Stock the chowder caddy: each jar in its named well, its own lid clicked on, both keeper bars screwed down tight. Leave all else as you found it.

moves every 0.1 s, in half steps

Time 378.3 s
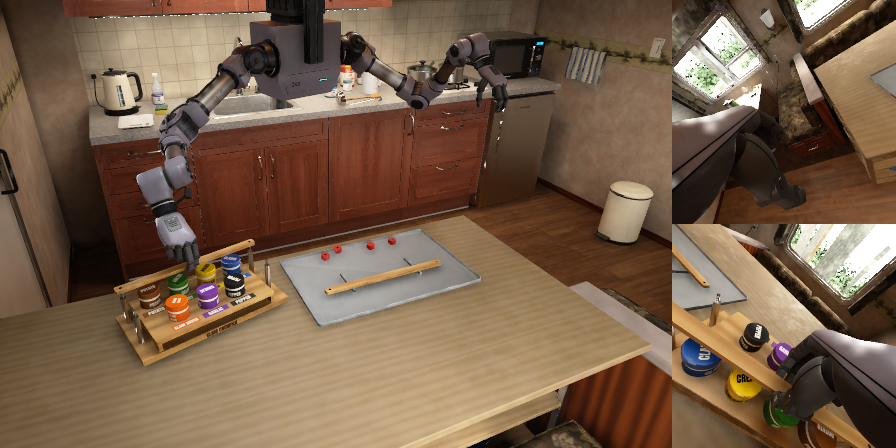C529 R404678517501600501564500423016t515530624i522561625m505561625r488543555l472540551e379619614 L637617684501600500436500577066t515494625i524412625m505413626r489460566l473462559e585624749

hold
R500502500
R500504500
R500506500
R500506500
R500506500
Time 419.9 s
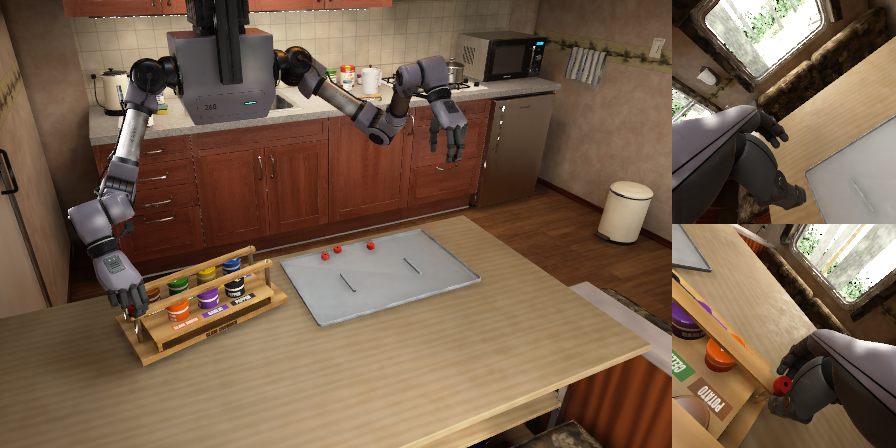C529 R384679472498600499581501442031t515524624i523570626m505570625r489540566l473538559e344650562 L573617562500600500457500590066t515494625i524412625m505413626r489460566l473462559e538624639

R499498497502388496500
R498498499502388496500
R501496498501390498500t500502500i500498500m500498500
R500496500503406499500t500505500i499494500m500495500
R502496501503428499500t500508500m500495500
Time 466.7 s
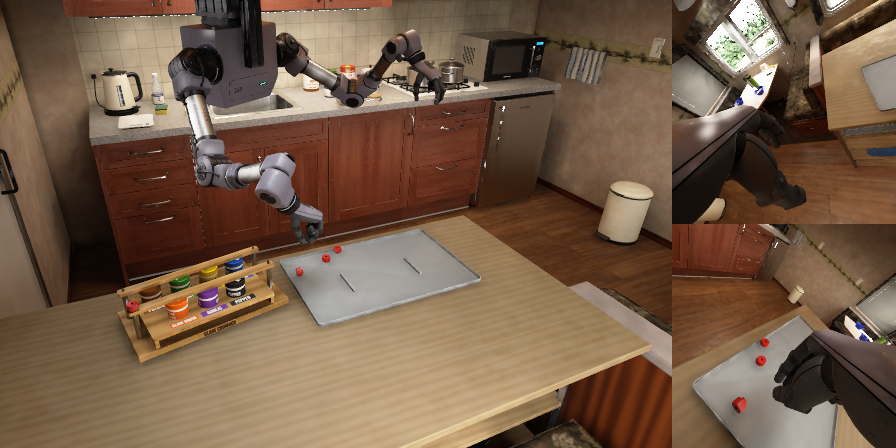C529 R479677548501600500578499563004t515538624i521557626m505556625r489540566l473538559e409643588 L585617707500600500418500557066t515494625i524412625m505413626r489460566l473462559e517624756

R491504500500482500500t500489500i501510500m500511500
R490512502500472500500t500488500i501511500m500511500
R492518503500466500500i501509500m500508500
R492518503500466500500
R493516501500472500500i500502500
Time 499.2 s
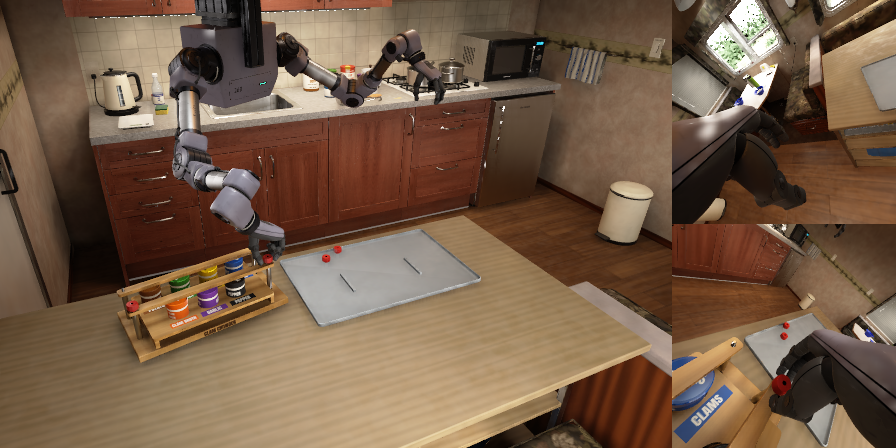C529 R454679526501600500565499576024t515527624i522567625m505566626r489540566l473538559e397633575 L585617707501600500418500557066t515494625i524412625m505413626r489460566l473462559e517624756

R501498503500466500500t500504500i500498500m500495500
R500500500499502502500t500499500i500499500m500499500
R500500500499536502500t501510497i500494498m500494498r500500499l500500499
R498500499500568500500t502522492i499488496m500489495r500500497l500500497
R498500499500592500500t503530488i499484494m500485493
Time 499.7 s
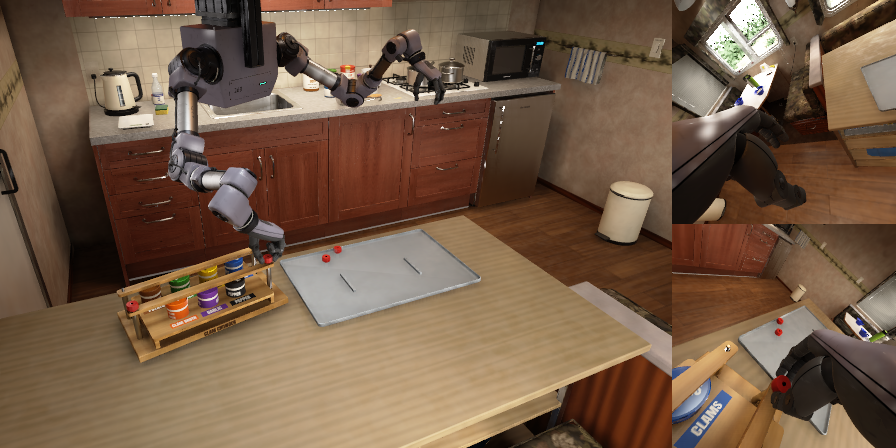C529 R454679526500600499582500558018t515531623i522565625m505563625r489540564l473538558e394635575 L585617707500600500418500557066t515494625i524412625m505413626r489460566l473462559e517624756

R498500499500604500500t503528489r500500497
R500500500499612497500t504527489i499483494r500500497l500500498
R500500500499610497500m500486494l500500498
R500500500499612497500r500500497l500500498
R500500500498610499500r500501497l500500498
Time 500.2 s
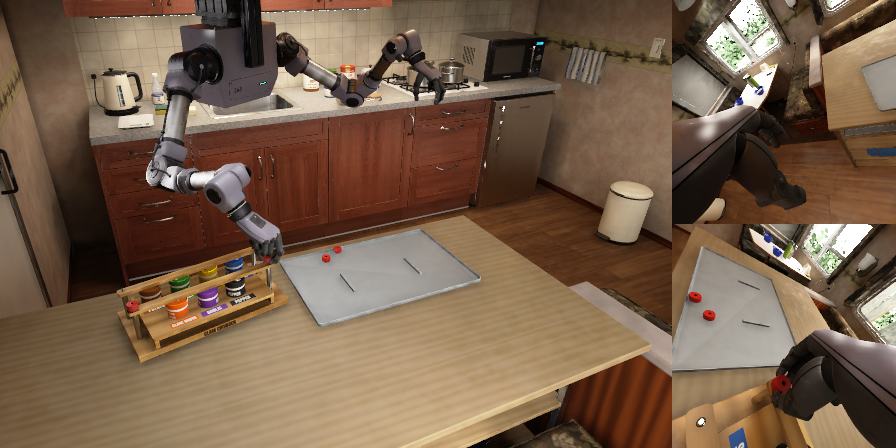C529 R454679526500600500597500475017t514531623i522564625m505562625r489540560l473538555e373645586 L585617707500600500418500557066t515494625i524412625m505413626r489460566l473462559e517624756

R500500500498612499500
R501500498498614499500r500501498l500501498
R499500497499610502500
R499500497499610502500r500501498l500501498
R499500497499612502500
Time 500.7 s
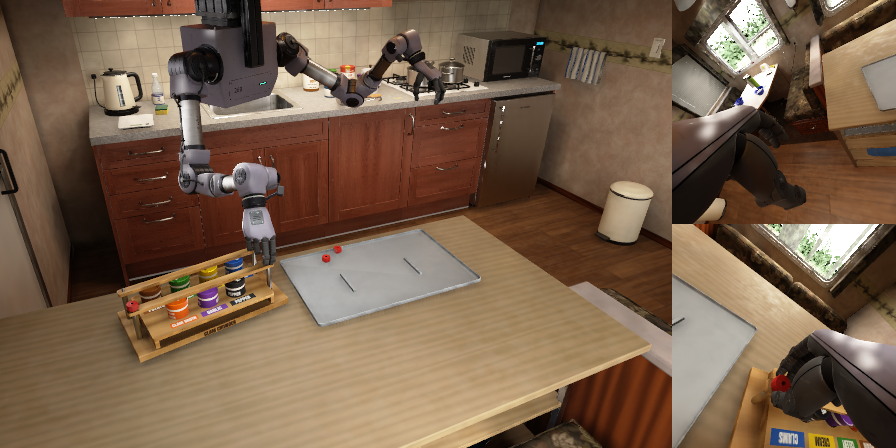C529 R455679527500600500523500403017t515531624i522564625m505561625r488542557l473539552e390656604 L585617707501600500418500557066t515494625i524412625m505413626r489460566l473462559e517624756

R499500497499612502500
R499500497498612504500i499484495m500488495r500501499l500501499
R498500499498602504500t502515496i499492498m500494498r500501500l500501500
R498498499499582502500t500501500i500501500m500500501r500500501l500500501
R498498499499558502500t500499500m500501500r500499501l500499501
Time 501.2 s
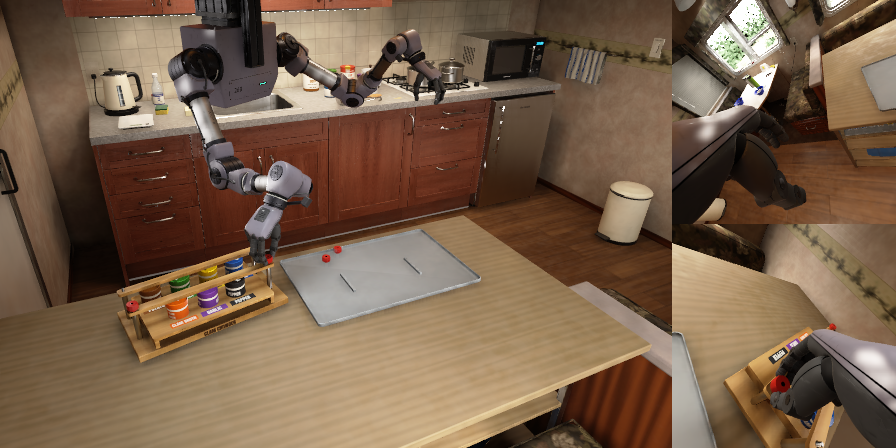C529 R455679526500600500445500416019t515529624i522564625m505562625r488543556l472539551e414651606 L585617707501600500418500557066t515494625i524412625m505413626r489460566l473462559e517624756

R498500499501530503500i500501500
R498500499500496500500t501501499i500501500m500501499
R499500497500462500500t501500500i500502500m500502500
R498502499500432500500t501497500i500505500m500505500
R500500500500410500500t500496500m500506500r500499504l500499503
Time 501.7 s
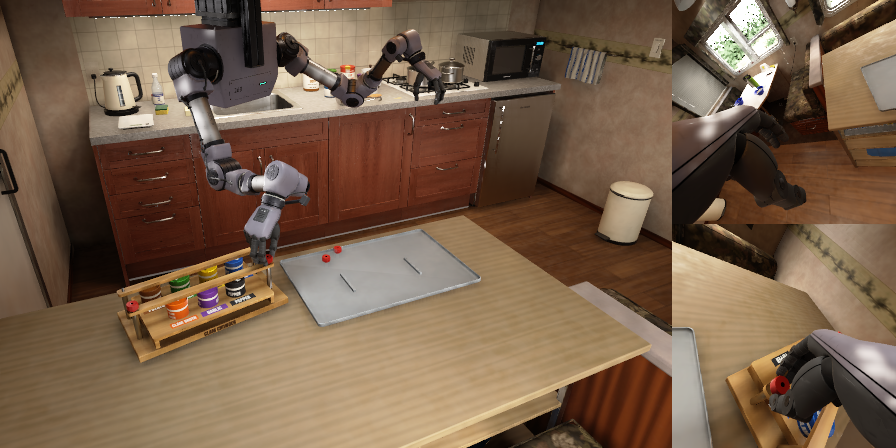C529 R454679526499600500462500407026t515526624i522568625m505566625r488542557l473539552e412653606 L585617707500600500418500557066t515494625i524412625m505413626r489460566l473462559e517624756

R500500500500394500500t500496500m500505500r500499505l500499505
R500500500500388500500t500498500r500498506
R500500500501386498500r500499506l500500504
R500500500501388498500l500500503
R500498500501388498500
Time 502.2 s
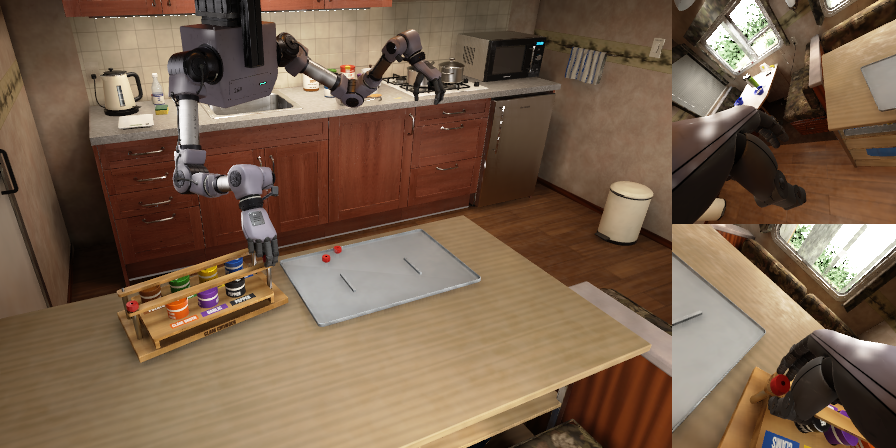C529 R454680526498600499555500417032t515523624i523570625m505569625r489540565l473538559e387655602 L585617707500600500418500557066t515494625i524412625m505413626r489460566l473462559e517624756

R500498500501388498500t500501500
R499498502502388496500
R500498500502390496500
R500498500501390498500
R501496498503388499500
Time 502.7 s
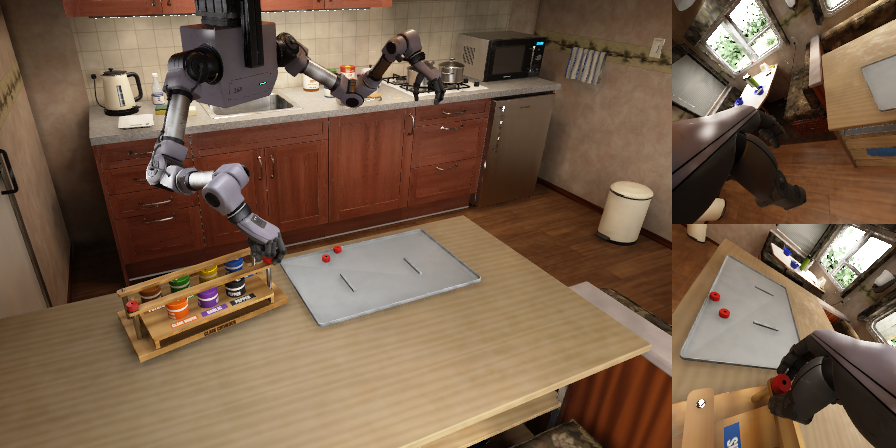C529 R454680526499600498600501490031t515524624i523570625m505569625r489540566l473538559e374643584 L585617707500600500418500557066t515494625i524412625m505413626r489460566l473462559e517624756

R500498500503390499500
R501496498503386499500
R502496501503398499500t500503500i500497500m500497500
R504496502503412499500t500506500i499494500m500494500
R501498503503440499500t500509500i499491500m500496500
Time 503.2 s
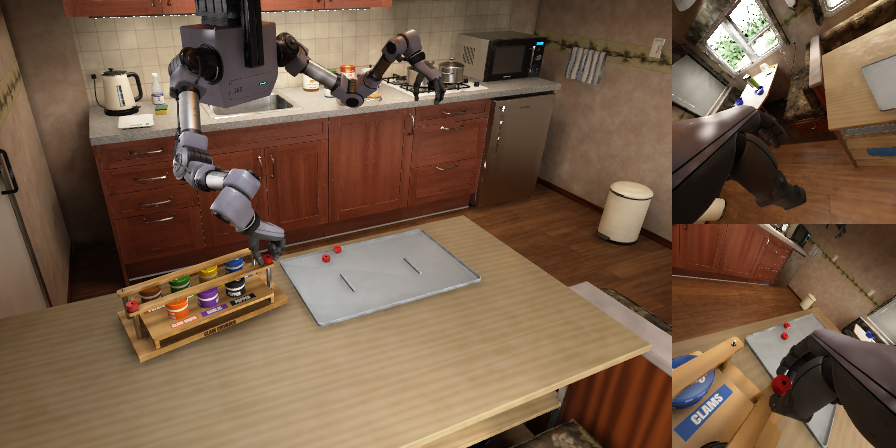C529 R454679526501600499565499576024t515528624i522567625m505566625r489540566l473538559e398633574 L585617707501600500418500557066t515494625i524412625m505413626r489460566l473462559e517624756

R501498503502470501500t500503500i500495500m500496500
R499500502499488502500t500498500i500500499m500496500
Rt500505498i500496498m500497499
R500500500t501518494i499490497m500493497r500501498l500500498
Rt502523492i499489497m500492496r500500497
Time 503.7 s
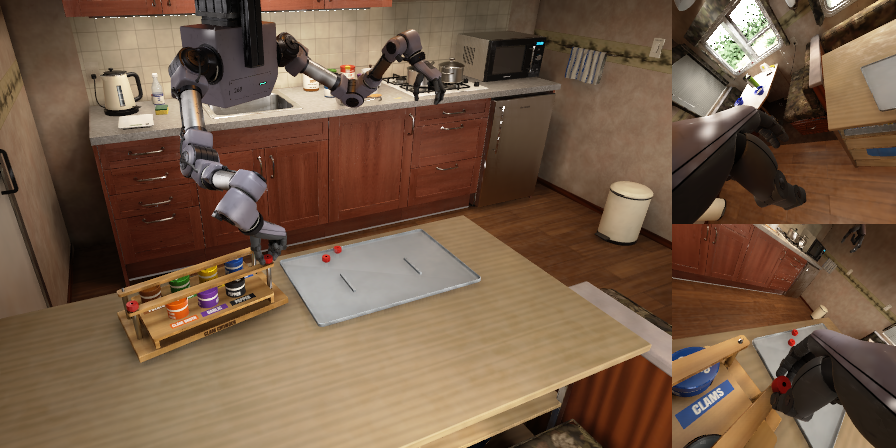C529 R454679526501600499558500581020t515529624i522564625m505563625r489540565l473538559e403630574 L585617707500600500418500557066t515494625i524412625m505413626r489460566l473462559e517624756

Rt502521493i499489497l500500497
R500498500500514500500r500500497
R500500500500540500500r500500497l500500498
R498500499500568500500l500500498
R498500499500592500500t504522493i499489497m500491497r500500497l500500498
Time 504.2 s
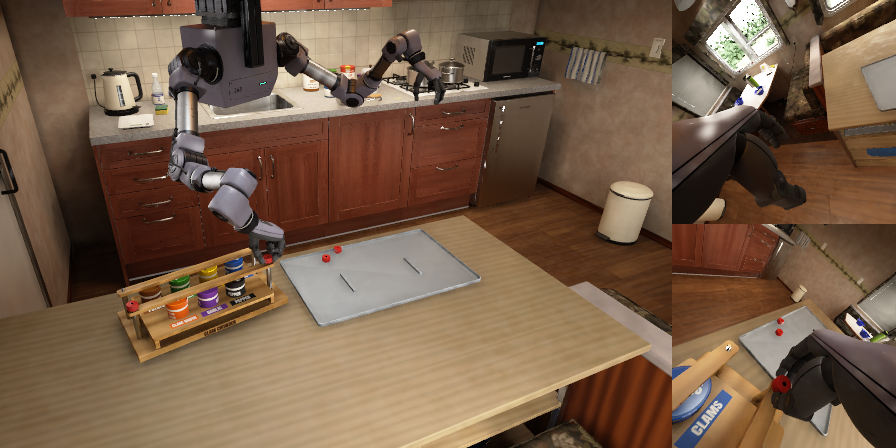C529 R454679526500600499577500564018t514530623i522564625m505563625r489540560l473538555e394635575 L585617707500600500418500557066t515494625i524412625m505413626r489460566l473462559e517624756

R498500499500606500500t504524492i499487496m500490496l500501498
R500500500499608497500t504527490i499485495m500488495r500501497l500501498
R500500500499610497500t504527489i499483494m500487494l500501498
R500500500498610499500l500501498
R501500498498610499500r500501499
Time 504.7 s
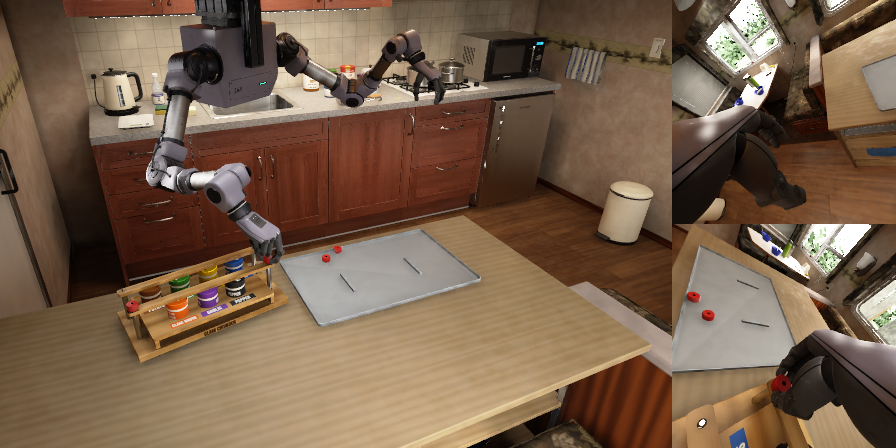C529 R454679527500600499594500465017t515531624i522564625m505563625r488541557l473539552e373645587 L585617707500600500418500557066t515494625i524412625m505413626r489460566l473462559e517624756

R501500498498610499500
R501500498500614500500
R499500497499610502500r500501499l500501499
R499500497499612502500
R499500497499610502500
